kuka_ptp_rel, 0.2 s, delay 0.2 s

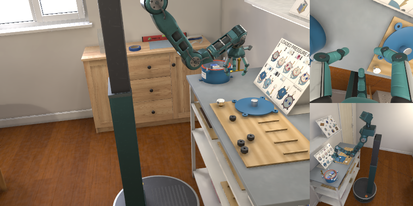R joints -7 24 95 38 -100 124, 512 117 139, 0 0 -100, -24 -97 0, 73, tips 0 -44 152, 39 22 152, -39 23 153. Torso joints 796. Base. Camera -83 -1428 782, 8 89 -45, 99 -13 -8

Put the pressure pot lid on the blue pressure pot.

PTP_REL {A1 2.43, A2 -1.23, A3 1.10, A4 -2.51, A5 2.89, A6 3.85}
GRIP(72.9)
